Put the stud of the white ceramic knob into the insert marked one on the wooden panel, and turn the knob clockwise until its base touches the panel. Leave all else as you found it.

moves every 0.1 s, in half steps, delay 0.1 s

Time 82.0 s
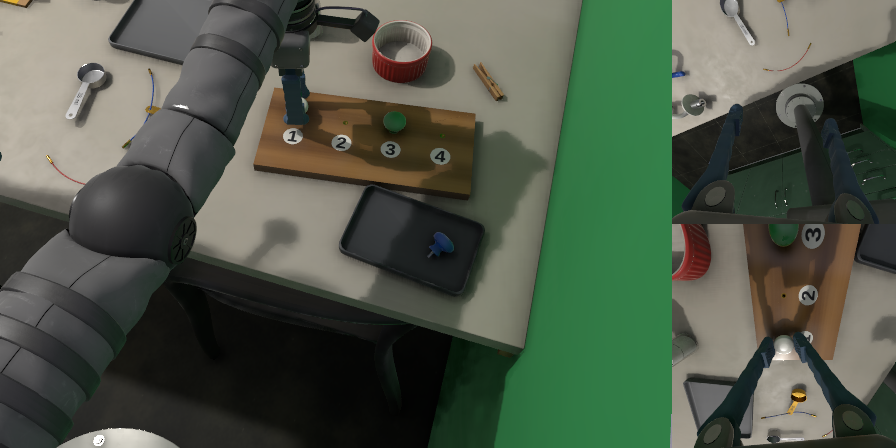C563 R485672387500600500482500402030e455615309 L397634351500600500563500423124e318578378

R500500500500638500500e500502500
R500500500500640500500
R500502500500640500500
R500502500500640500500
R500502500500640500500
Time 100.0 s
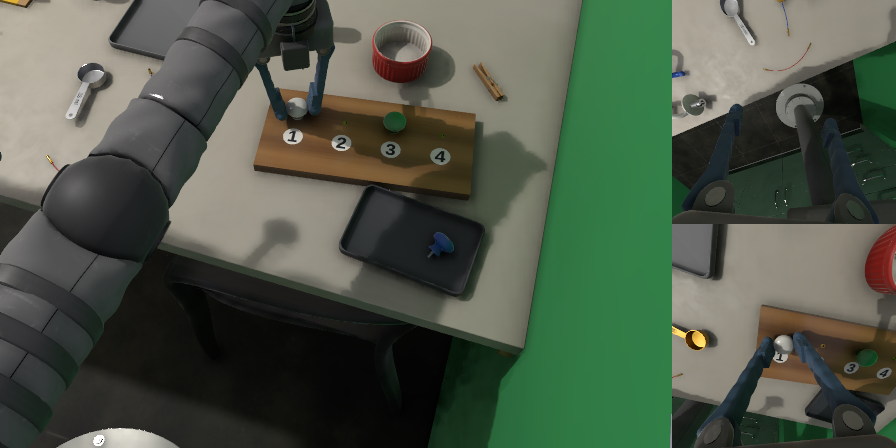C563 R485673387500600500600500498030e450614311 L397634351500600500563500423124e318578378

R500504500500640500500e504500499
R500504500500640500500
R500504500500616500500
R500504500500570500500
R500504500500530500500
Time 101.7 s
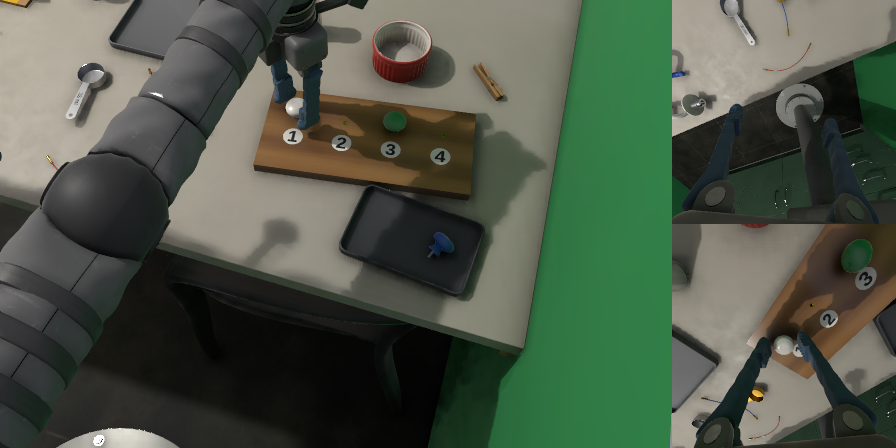C563 R485673387500600500564500423042e450614311 L397634351500600500563500423124e318578378

R500500500500376500500
R500500500500364500500
R500500500500360500500
R500500500500360500500
R500500500500360500500
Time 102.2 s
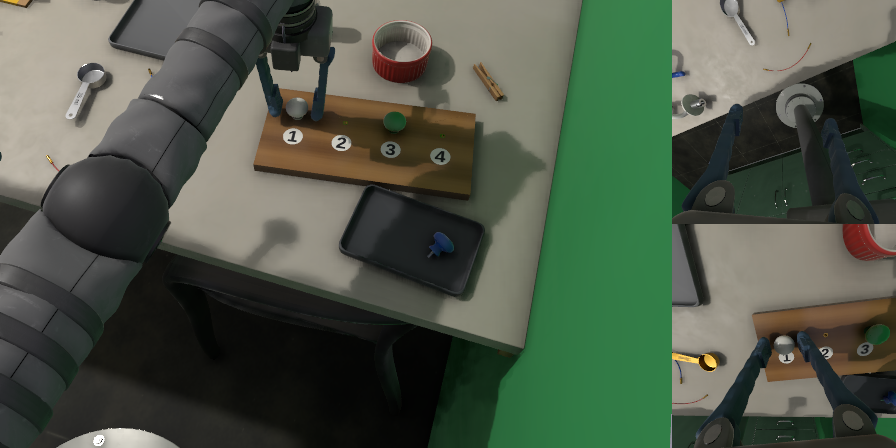C563 R485673387500600500600500509042e450614311 L397634351500600500563500423124e318578378

R500500500500362500500
R500500500500362500500e512498496
R500500500500360500500
R502498499500360500500
R500500500500360500500
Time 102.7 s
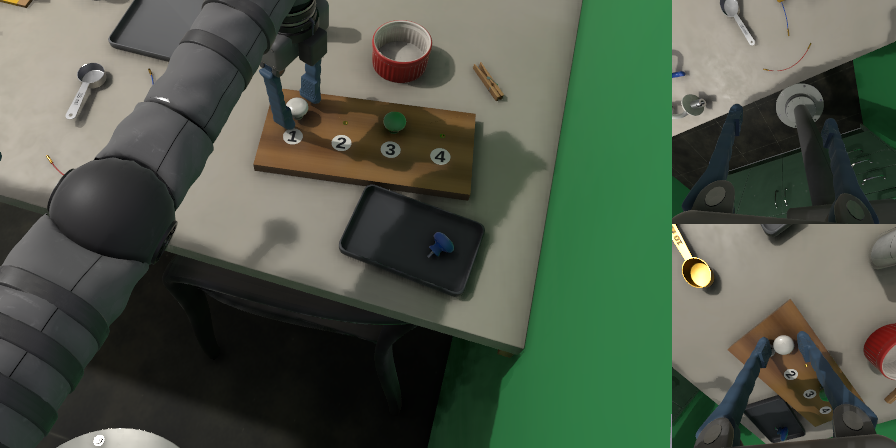C563 R485673387500600500544500590042e452615311 L397634351500600500563500423124e318578378

R500500500500360500500
R500500500500360500500
R500498500500360500500
R500498500500362500500
R500500500500360500500
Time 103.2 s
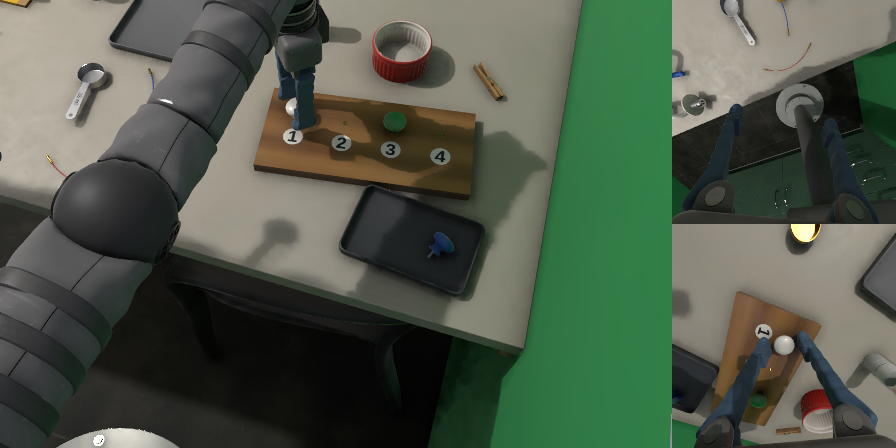C563 R485673387500600500445500583042e452615310 L397634351500600500563500423124e318578378

R500500500500360500500
R500500500500360500500e512502496
R500500500500360500500
R500500500500360500500
R500500500500362500500
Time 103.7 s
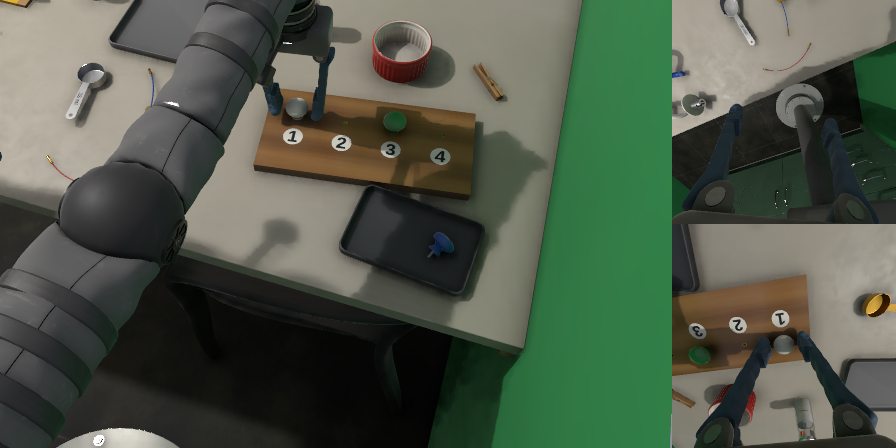C563 R485673387500600500400500495042e454615310 L397634351500600500563500423124e318578378

R500500500500362500500
R500500500500362500500
R500500500498360501500
R500498500498360501500
R500498500500360500500
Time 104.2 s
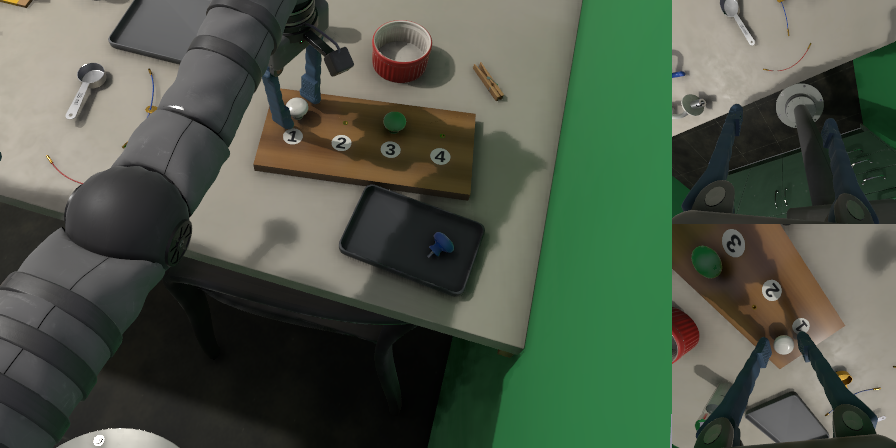C563 R485673387500600500453500412042e455615309 L397634351500600500563500423124e318578378

R500500500501368502500
R500502500500406500500
R500500500500450500500
hold
R500500500500496500485
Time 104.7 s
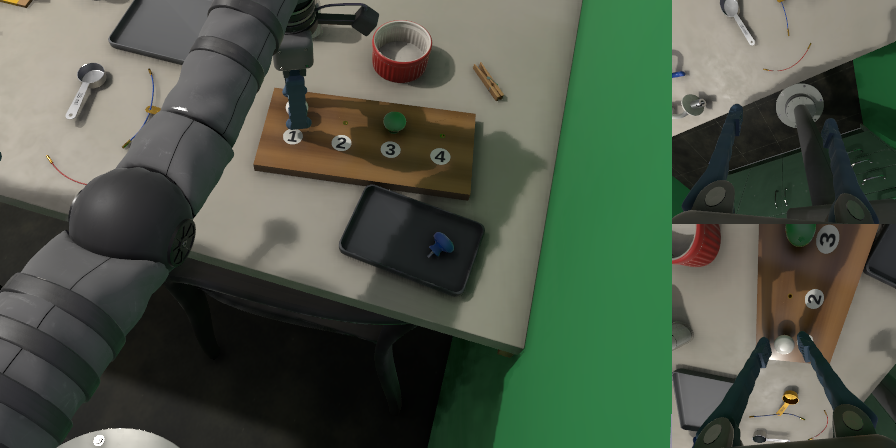C563 R485673387500600500513500401042e455616309 L397634351500600500563500423124e318578378

hold
hold
hold
hold
hold
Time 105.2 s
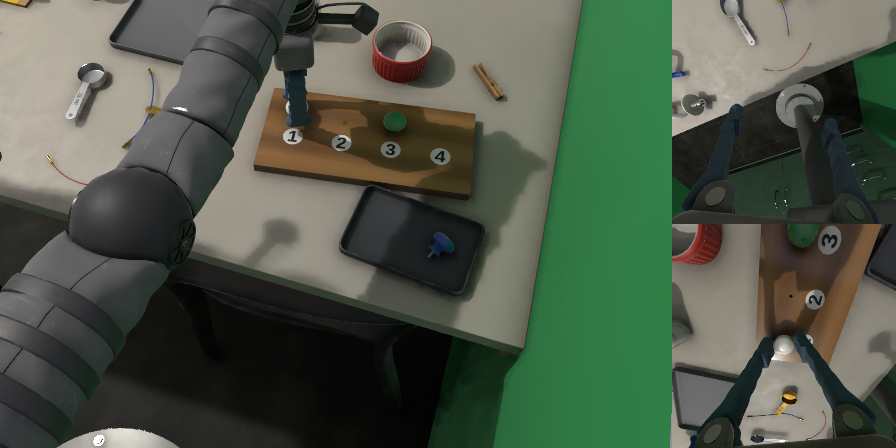C563 R485673387500600500514500401031e455616309 L397634351500600500563500423124e318578378

R500498500500508500500
R500500500500546500500
R500500500500590500495e503496500
R500500500500622500500
R500500500501636502500
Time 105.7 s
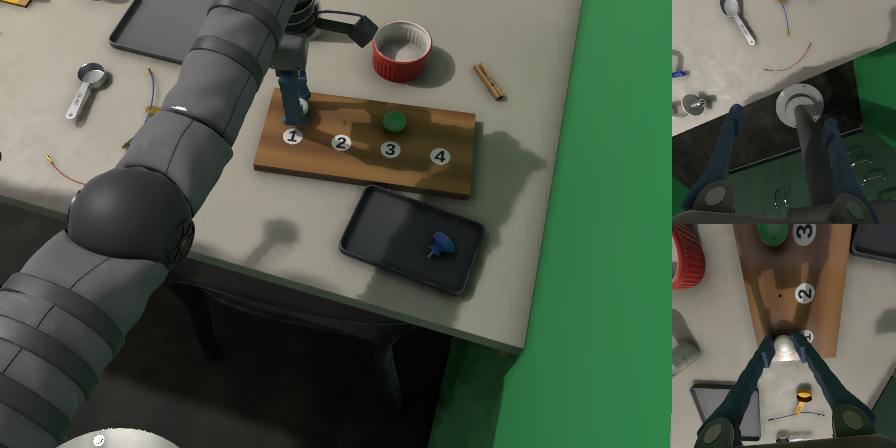C563 R485673387500600500472500404030e455615309 L397634351500600500563500423124e318578378

R500500500501640502500
R500500500500640500500
R500500500500640500500
R500500500500640500500
R500500500500640500500
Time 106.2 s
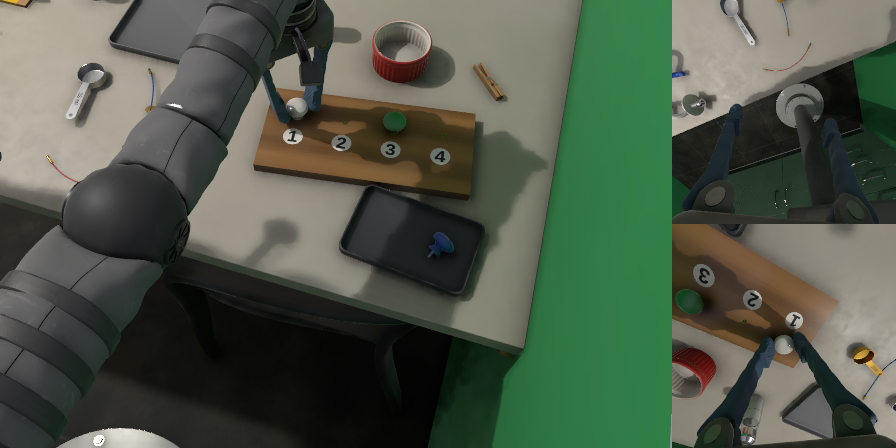C563 R485673387500600500403500475030e454615310 L397634351500600500563500423124e318578378

R500500500500638500500
R500500500500638500500
R500500500500640500500
R500500500500640500500
R500500500500640500500e500500500
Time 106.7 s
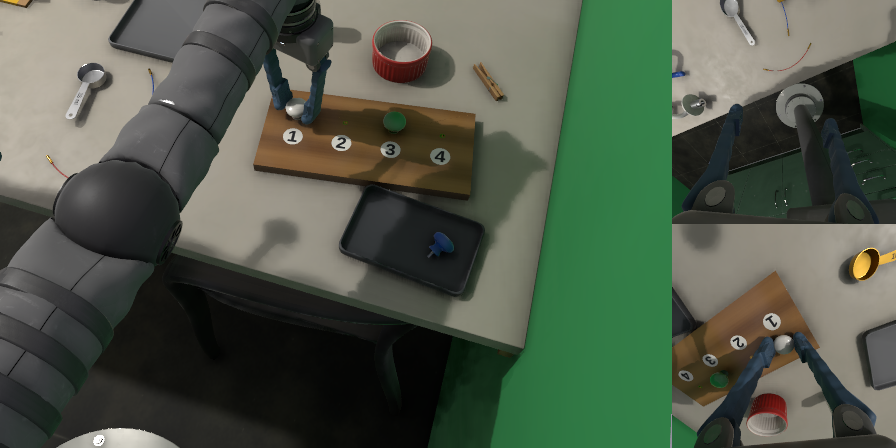C563 R485673387500600500429500570030e452615310 L397634351500600500563500423124e318578378

R500502500500640500500
R500502500500640500500
R500502500500640500500
R500502500500640500500
R500502500500640500500
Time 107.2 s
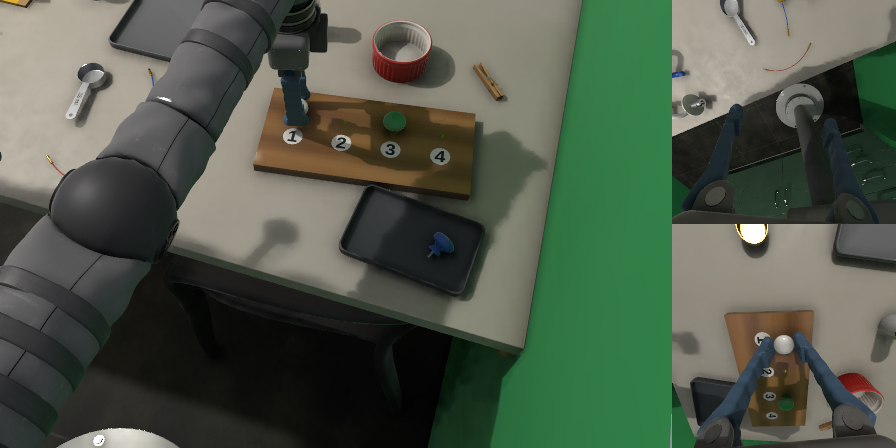C563 R485673387500600500524500597030e452614311 L397634351500600500563500423124e318578378

R500502500500638500500
R500502500500638500500
R500502500500640500500
R500502500500640500500
R500502500500640500500
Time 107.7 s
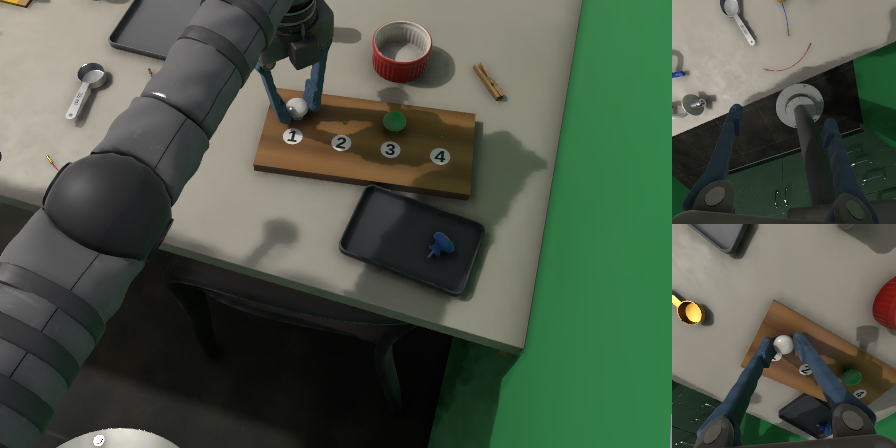C563 R485673387500600500596500529030e451613311 L397634351500600500563500423124e318578378

R500502500500640500500
R500502500500640500500e499508498
R500502500500640500500
R500502500500632500500
R500502500500594500500
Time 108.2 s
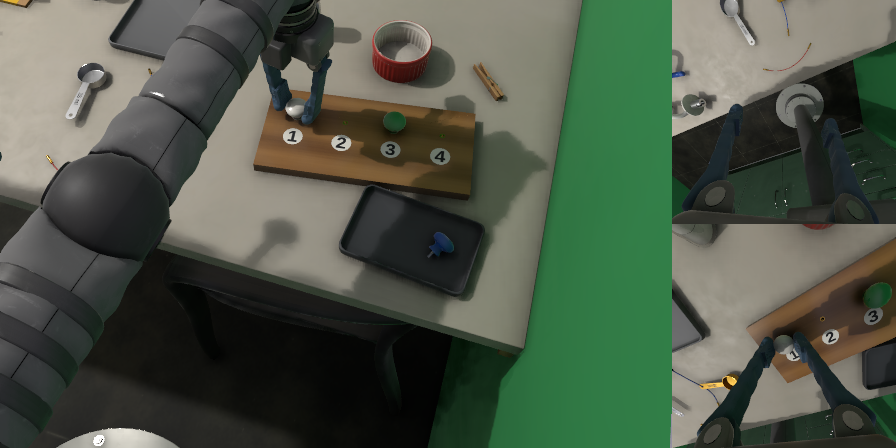C563 R485673387500600500574500433030e450613311 L397634351500600500563500423124e318578378

hold
hold
hold
hold
R500502500500500500513
hold
